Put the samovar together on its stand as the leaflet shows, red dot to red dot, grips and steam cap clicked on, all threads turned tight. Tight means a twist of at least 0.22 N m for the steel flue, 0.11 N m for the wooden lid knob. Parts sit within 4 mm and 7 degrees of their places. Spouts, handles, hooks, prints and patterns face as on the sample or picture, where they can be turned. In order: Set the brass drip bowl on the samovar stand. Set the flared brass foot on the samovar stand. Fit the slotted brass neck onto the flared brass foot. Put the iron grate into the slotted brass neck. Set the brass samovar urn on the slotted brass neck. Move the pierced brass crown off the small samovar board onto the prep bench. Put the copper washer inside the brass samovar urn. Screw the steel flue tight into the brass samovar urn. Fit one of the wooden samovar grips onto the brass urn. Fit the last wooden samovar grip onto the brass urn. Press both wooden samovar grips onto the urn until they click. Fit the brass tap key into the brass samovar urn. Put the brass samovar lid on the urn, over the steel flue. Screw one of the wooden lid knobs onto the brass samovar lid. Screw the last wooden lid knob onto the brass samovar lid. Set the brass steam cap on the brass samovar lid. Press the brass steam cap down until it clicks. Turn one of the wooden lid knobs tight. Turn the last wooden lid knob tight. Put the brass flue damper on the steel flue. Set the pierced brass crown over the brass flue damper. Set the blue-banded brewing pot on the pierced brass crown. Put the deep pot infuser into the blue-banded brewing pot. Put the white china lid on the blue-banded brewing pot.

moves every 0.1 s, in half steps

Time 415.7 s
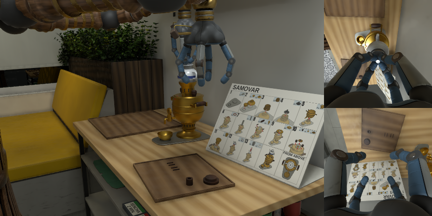C512 R533530494500600500532500595100t500440679i560500679m500560679r440500679e498473397 L528522594503600505532495594010t500515678i515500678m500485678r485500678e435471640

L499508502495500512500
L499504502
hold
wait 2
L496502501500500500500
hold
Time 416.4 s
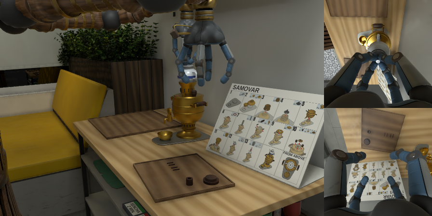C512 R533530494500600500532500595100t500440679i560500679m500560679r440500679e498473397 L528522594499600503533498595010t500515678i515501678m500485678r485500677e437472638

hold
L498500500
L500500498t500491495i489501494m500512494r510501495
Lt500497498i496500498m500504498r504500498
L498498500t500501500i501500500m500499500r499500500
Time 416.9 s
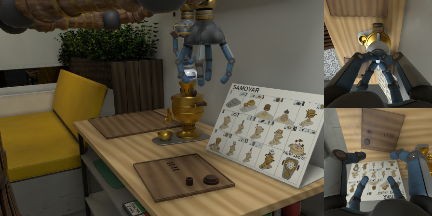C512 R533530494500600500532500595100t500440679i560500679m500560679r440500679e498473397 L528522593498600503533498595011t500516679i516501678m500485678r485500678e437472637

Lt500501500i501500500r499500500
Lt500501500i501500500m500498500r498500500
Lt500502500i502500500m500498500r498500500
Lt500506500i506500500m500494500r494500500
L496496501t500507500i507500500m500492501r491500501
Li506499500r494500501
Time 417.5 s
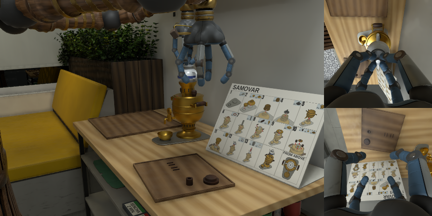C512 R533530494500600500532500595100t500440679i560500679m500560679r440500679e498473397 L529522594498600503533498595024t500523679i522501678m500479678r479500678e437471637

hold
L496496501r499500500
L494494499504500491500
L492490500508500482500e482494521
Re504504507 L492486500511500477500e479490524
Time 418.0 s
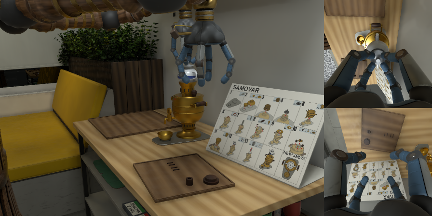C512 R533531494500600500532500595100t500440679i560500679m500560679r440500679e498473397 L528521594505600506532493594030t500525679i525500678m500475679r475500678e435471640

L491484498512500474500e479494524
L491482498512500474500e480494521
L491482498509500479500t500503500i503500500m500497500r497500500
L481488498t500509500i509500500m500492500r491500500
L467492500t500514500i514500500m500486500r486500500
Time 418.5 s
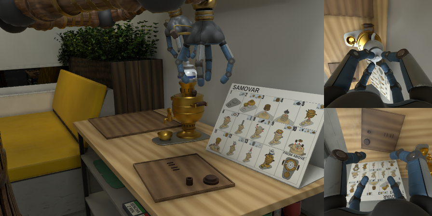C512 R533530494500600500532500595100t500440679i560500679m500560679r440500679e498473397 L527517593524596515529478593036t500528679i528500678m500472679r472500678e429468646

L450494497497500505500t500516500i517500501m500483500r483500501
L435494495494500508500t500517500i518500501m500482500r482500501
Re505502505 L421492494493500512500t500517500i518500500m500482500r482500500e471496525
L408490495491500514500t500515500i517500500m500483500r483500500e462464530
L404488494490500517500t500510500i511500500r489500500e460470530
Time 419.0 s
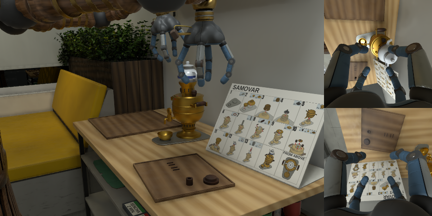C512 R533531494500600500532500595100t500440679i560500679m500560679r440500679e498473397 L508516592517598511531484594089t500555679i554500679m500446679r446500679e420466654

L404486492488500517500e459470528
L406490492488500517500e457466527
L408490495490500517500e460480524
L419490495491500514500e468498520
L429490496495500512500e475506516
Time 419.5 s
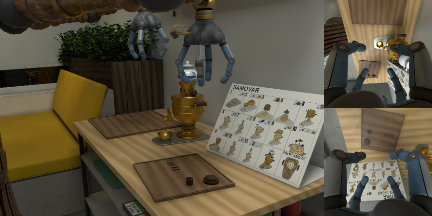C512 R533530494500600500532500595100t500440679i560500679m500560679r440500679e498473397 L483513590504600502532497595100t500560679i559500679m500440679r441500679e408460662

L441494495496500509500e478504513
L454496497
L473496498
hold
hold
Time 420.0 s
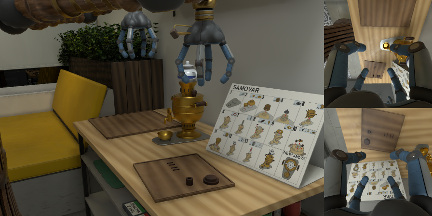C512 R533530494500600500532500595100t500440679i560500679m500560679r440500679e498473397 L473512589501600500532499595100t500560679i559500679m500440679r441500679e403460664

hold
hold
hold
hold
L496498501
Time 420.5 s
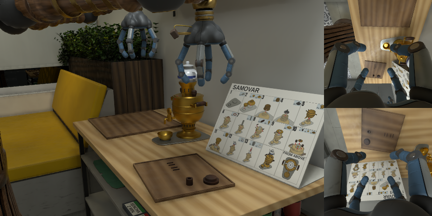C512 R533530494500600500532500595100t500440679i560500679m500560679r440500679e498473397 L474512589500600500532500595100t500560679i559500679m500440679r441500679e404460664

hold
hold
hold
hold
hold
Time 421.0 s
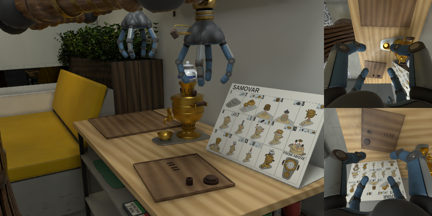C512 R533530494500600500532500595100t500440679i560500679m500560679r440500679e498473397 L474512589500600500532500595100t500560679i559500679m500440679r441500679e404460664

done
